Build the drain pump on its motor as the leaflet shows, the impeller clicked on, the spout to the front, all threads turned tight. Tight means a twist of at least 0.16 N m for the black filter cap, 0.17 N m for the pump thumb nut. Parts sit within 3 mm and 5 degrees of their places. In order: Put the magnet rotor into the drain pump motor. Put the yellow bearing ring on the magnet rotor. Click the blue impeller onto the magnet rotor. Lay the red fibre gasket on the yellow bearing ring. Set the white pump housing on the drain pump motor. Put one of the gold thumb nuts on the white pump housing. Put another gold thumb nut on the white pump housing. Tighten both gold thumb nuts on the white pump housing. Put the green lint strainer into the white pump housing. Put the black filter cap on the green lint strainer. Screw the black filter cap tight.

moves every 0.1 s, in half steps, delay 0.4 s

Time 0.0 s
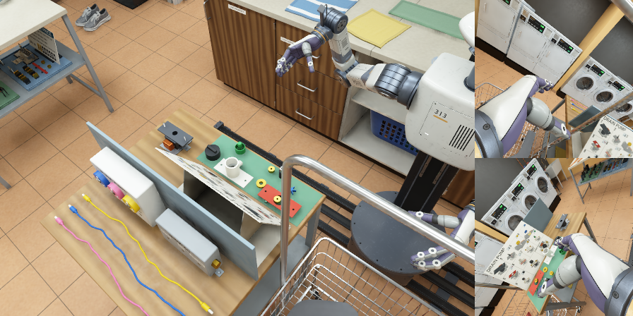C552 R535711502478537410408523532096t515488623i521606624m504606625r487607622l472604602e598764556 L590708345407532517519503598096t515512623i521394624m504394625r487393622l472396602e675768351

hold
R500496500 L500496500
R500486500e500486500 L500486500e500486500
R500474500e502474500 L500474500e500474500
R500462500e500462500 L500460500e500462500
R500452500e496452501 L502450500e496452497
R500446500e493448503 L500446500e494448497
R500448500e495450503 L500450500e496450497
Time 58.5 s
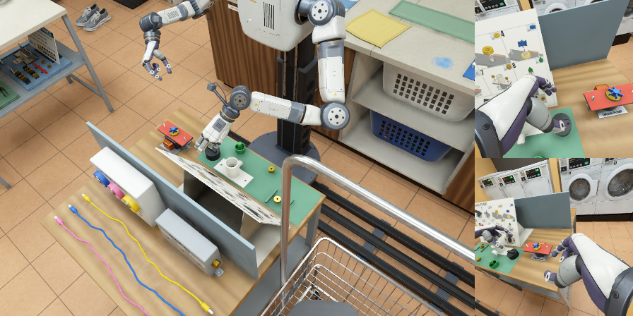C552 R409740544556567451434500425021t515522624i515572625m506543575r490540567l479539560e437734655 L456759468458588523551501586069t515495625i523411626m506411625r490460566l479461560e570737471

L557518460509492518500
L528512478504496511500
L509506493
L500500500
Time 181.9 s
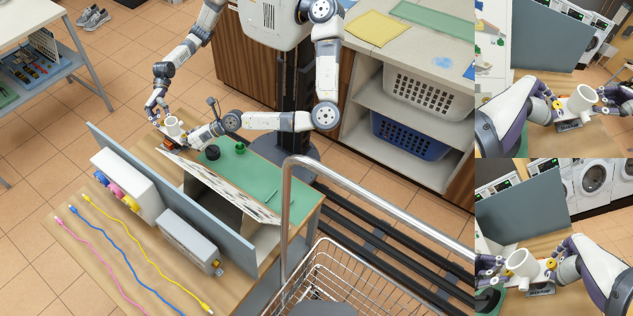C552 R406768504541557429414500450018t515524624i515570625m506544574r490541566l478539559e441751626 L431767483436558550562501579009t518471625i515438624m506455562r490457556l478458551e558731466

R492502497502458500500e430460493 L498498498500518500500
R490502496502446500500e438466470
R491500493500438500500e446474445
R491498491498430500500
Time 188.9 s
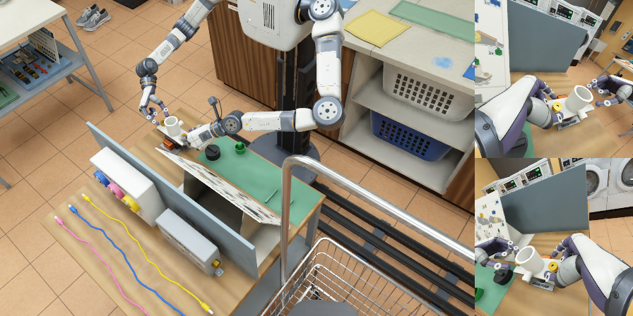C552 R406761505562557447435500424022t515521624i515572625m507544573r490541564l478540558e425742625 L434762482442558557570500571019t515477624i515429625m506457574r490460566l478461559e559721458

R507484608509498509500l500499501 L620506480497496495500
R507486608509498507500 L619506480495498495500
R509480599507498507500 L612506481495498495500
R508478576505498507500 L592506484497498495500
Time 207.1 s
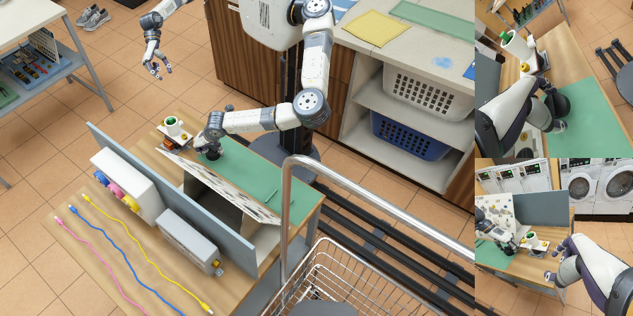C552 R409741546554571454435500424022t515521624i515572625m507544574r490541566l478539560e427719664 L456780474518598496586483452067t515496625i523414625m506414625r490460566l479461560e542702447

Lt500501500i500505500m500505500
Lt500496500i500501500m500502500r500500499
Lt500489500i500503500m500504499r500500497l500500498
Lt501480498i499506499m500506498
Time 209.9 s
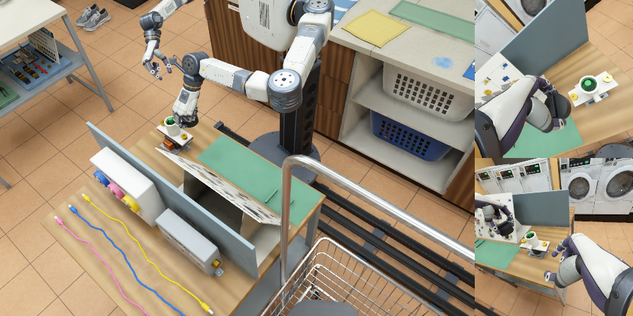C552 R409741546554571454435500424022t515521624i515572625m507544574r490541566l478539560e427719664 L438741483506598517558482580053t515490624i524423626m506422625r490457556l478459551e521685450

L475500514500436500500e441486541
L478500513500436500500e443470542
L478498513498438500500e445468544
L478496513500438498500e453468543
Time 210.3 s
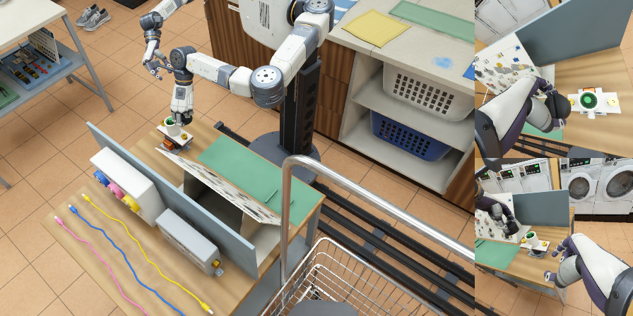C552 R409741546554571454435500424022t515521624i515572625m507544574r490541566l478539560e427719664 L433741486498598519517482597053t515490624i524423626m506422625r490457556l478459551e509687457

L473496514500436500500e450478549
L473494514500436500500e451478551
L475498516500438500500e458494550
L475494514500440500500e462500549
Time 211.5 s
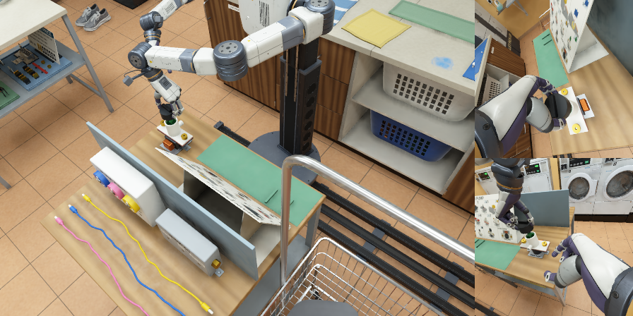C552 R409741546554571454435500424022t515521624i515572625m507544574r490541566l478539560e427719664 L419742493483598505415483549053t515490624i524423626m506422625r490457556l478459551e483682483

L502508498496496497500e499524506
L505516497495492495500e500546510
L504520499e498544510
L502518500498496500500e499528506
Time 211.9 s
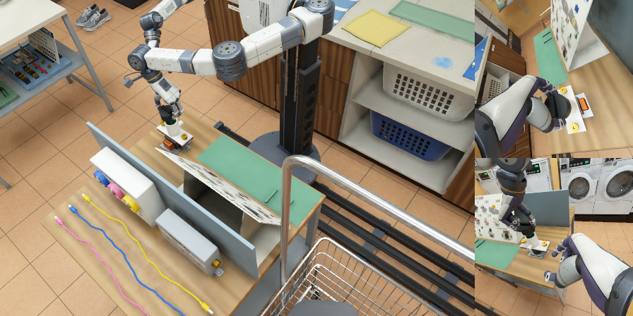C552 R409741546554571454435500424022t515521624i515572625m507544574r490541566l478539560e427719664 L419743494483598504414483548053t515490624i524423626m506422625r490457556l478459551e483683484

L498516500e497518508
L498516502498498502500e499518508
L498512502
hold
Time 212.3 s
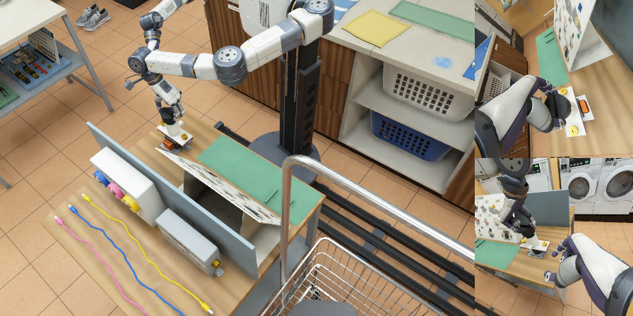C552 R409741546554571454435500424022t515521624i515572625m507544574r490541566l478539560e427719664 L419746493485599502412486546053t515490624i524423626m506422625r490457556l478459551e482689485

hold
Lt502481498
hold
hold
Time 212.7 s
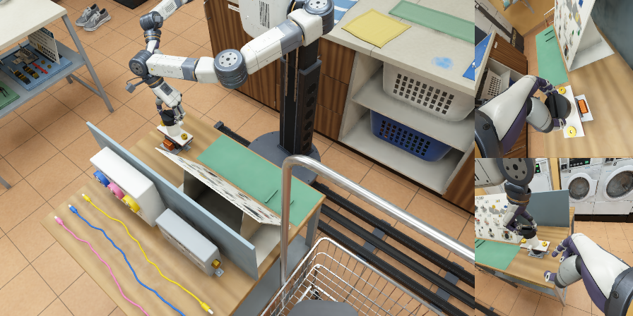C552 R409741546554571454435500424022t515521624i515572625m507544574r490541566l478539560e427719664 L419749493484599500412486545053t515490624i524423626m506422625r490457556l478459551e482692486

L502506500
L504512501498502500500
hold
L500504500
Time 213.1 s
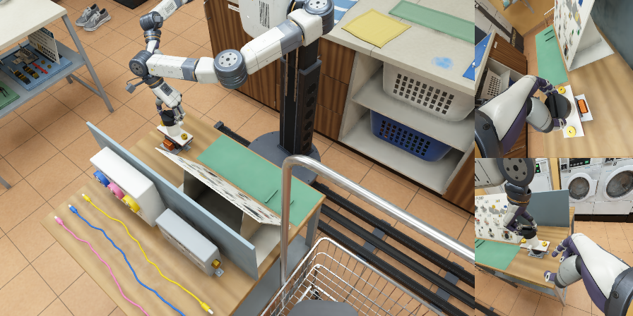C552 R409741546554571454435500424022t515521624i515572625m507544574r490541566l478539560e427719664 L419749493484599500412486545053t516490624i524423626m506422625r490457556l478459551e482693487

hold
hold
hold
L498500498500546500500t501479498i498511498m500510498e508478477
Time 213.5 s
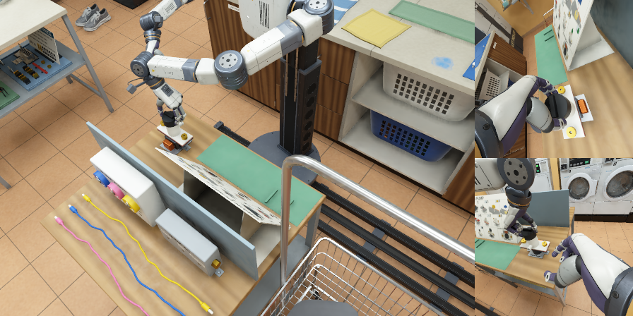C552 R409741546554571454435500424022t515521624i515572625m507544574r490541566l478539560e427719664 L419751493484599500412486546053t516491624i524423626m506423625r490457556l478459551e483693486

L499500496500590500500t501478498
L497502493502614500500e532464440
L497502495502616498500
L494502497500616500500
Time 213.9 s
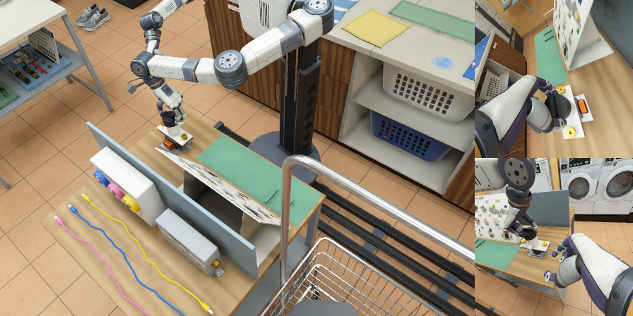C552 R409741546554571454435500424022t515521624i515572625m507544574r490541566l478539560e427719664 L419751493484599500413486548053t516490624i524423626m506423625r490457556l478459551e482693487

L494502497500616500500
L494502499500614500500
L494502501500614500500
L496502501500614500500t499478497e556488450
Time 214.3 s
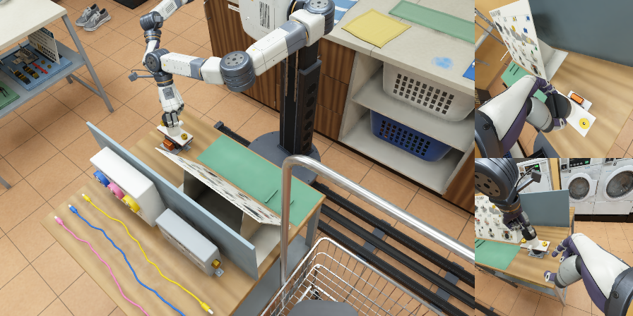C552 R409741546554571454435500424022t515521624i515572625m507544574r490541566l478539560e427719664 L419751493489599511473486595053t517490625i523423625m506423625r490457556l478459551e488687476

L495502503500614500500
L495502503500610500500
L497502506500608498500
L499502504502600498500e521500485
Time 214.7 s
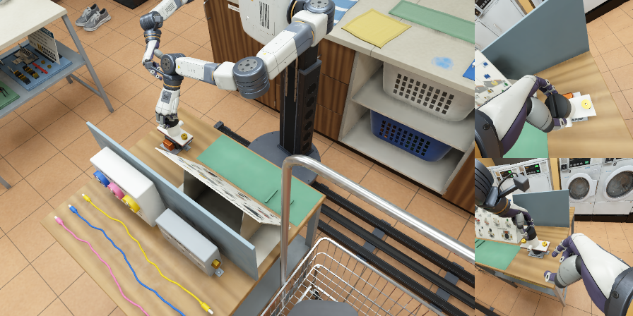C552 R409741546554571454435500424022t515521624i515572625m507544574r490541566l478539560e427719664 L418751493501599515551486585053t517490625i523423625m506423625r490457556l478459551e499684465

L499502504502592500500
L499502504502588500500
L501502504500588498500
L501502504500588498500
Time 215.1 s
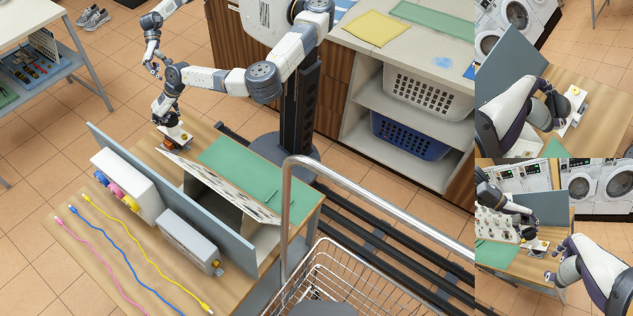C552 R409741546554571454435500424022t515521624i515572625m507544574r490541566l478539560e428719664 L418751494512599509596486524053t516490624i523422625m506422626r490457556l478459551e507683457

L501502504500594498500
L503502505500600500500
L503502505500608500500e446518546
L506502503500612498500t499479497i499512498m500511497
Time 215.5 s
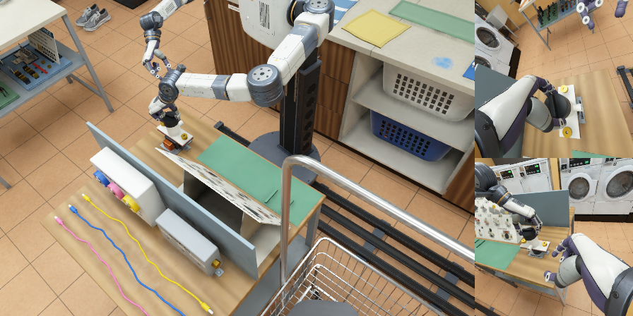C552 R409741546554571454435500424022t515521624i515572625m507544574r490541566l478539560e427719664 L418751494515599501592486463053t516490624i523422625m506422626r490457556l478459551e509686457

L506502503498616498500
L506502503498616500500
L506500501500594500500
L504500501500552500500e466488539
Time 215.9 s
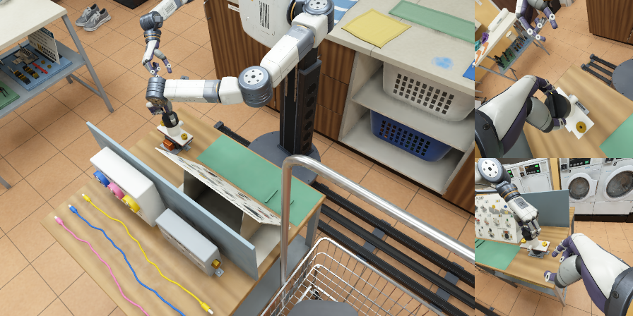C552 R409741546554571454435500424022t515521624i515572625m507544574r490541566l478539560e427719664 L418751495512599491545486412053t515490624i523422625m506422626r490457556l478459551e501692463

hold
hold
L500500500498500500500
Lt502478498m501510498
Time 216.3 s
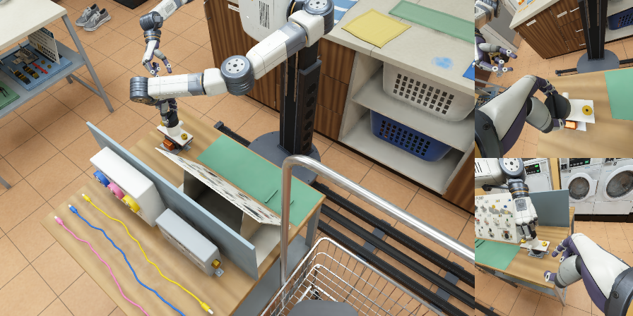C552 R409741546554571454435500424022t515521624i515572625m507544574r490541566l478539560e427719664 L419751495503599486476487404053t514491624i523423625m506423625r490457556l478459551e488692478

hold
Lt502482499i499508499m500508499
L500500500500496500500t500493500i500503500m500503500
L500500500500492500500t500501500i500499500m499499500
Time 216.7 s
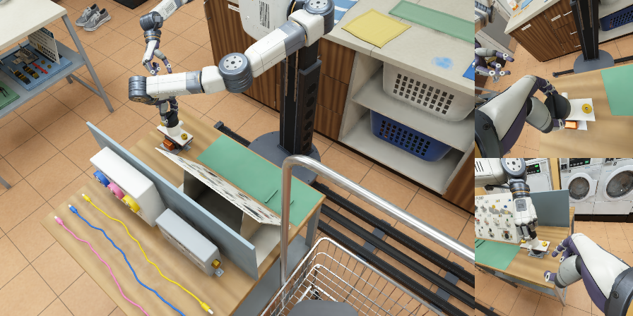C552 R409741546554571454435500424022t515521624i515572625m507544574r490541566l478539560e427719664 L419751495503599485474486405053t514491624i523423625m506423625r490457556l478459551e486691479

L498500500500482500500t500503500i500497500m500497500
L498500500500468500500t500504500i499495500m500495500
L496502497498436500500t501506500i499489500m500489500r500501502l500502502
L497502495498404502500i500491500m500491500r500502506l500502505e562504429
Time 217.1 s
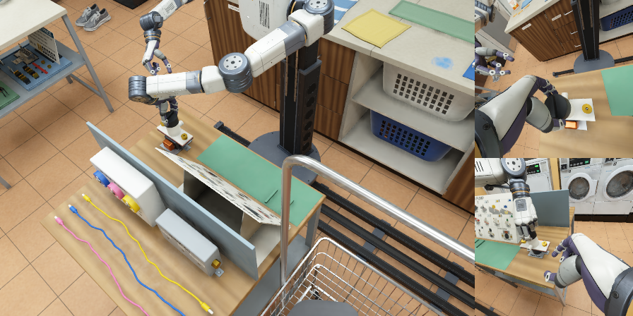C552 R409741546554571454435500424022t515521624i515572625m507544574r490541566l478539560e427719664 L419751495503599485474486404053t514491624i524423625m506423626r490457556l478459551e486691479

L497500495500386502500t501500500m500495500r500502504l500501504
L497498495502384502500t501497500r500503504l500500503
L496498497502392502500r500502504e561482447
L496498497502400502500t500498500l500500502
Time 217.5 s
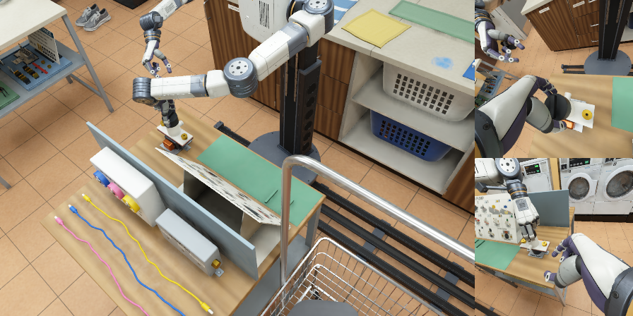C552 R409741546554571454435500424022t515521624i515572625m507544574r490541566l478539560e427719664 L418751495509599486508485401067t514497624i523415626m506414626r490458557l478460552e491692474

L498498498502404500500
L498500498502410500500r500499502e521460481
L501500496500412500500r500499502l501501503e507470491
L501500496500412500500
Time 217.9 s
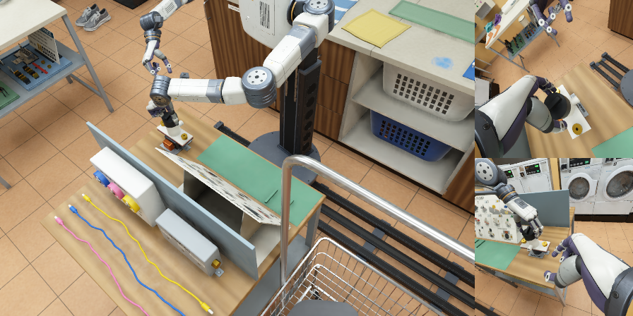C552 R409741546554571454435500424022t515521624i515572625m507544574r490541566l478539560e427719664 L418751494515599495575485436069t515495624i524412625m506412626r490461563l478460556e504691461

L501500496500410500500l501500502
L501500496500406500500
L501500496500398500500
L503500496500388500500e459502530
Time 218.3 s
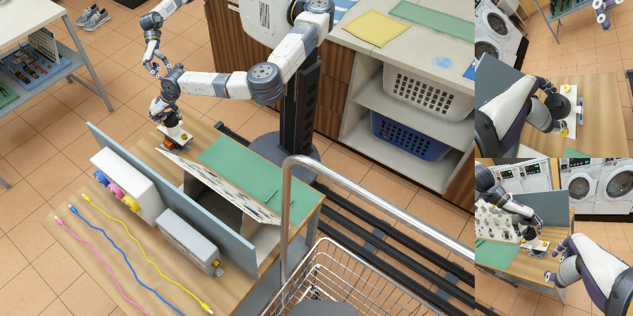C552 R409741546554571454435500424022t515521624i515572625m507544574r490541566l478539560e427719664 L418751494515599505599486493068t515495624i524412625m506412626r490460566l478461558e509684457

L505500497500380500500
L505500497500378500500e442508550
L504500501500378500500
L506500501500378498500
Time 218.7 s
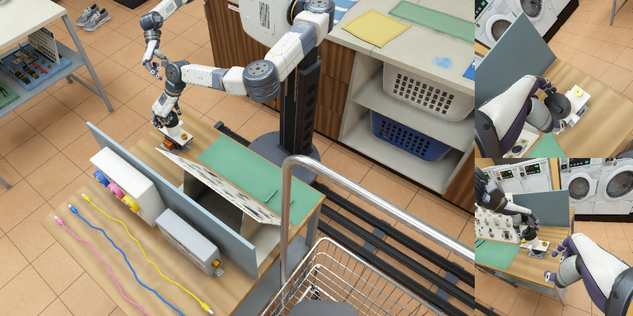C552 R409741546554571454435500424022t515521624i515572625m507544574r490541566l478539560e427719664 L418751493507599514580486558068t515495624i524412625m506412626r490460566l479461560e506683458

L508502503500380498500
L507502505500380498500e451528565
L505502507500378498500e457524566
L505500507500382500500
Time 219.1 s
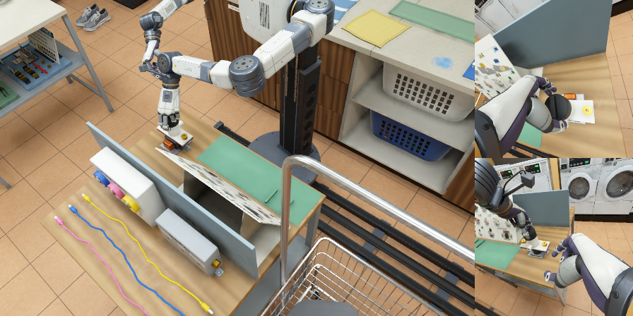C552 R409741546554571454435500424022t515521624i515572625m507544574r490541566l478539560e427719664 L418751493493599515509486599068t515495624i524412625m506412626r490460566l479461560e496684467

L503502505500418500500
L502500500500464500500
hold
hold
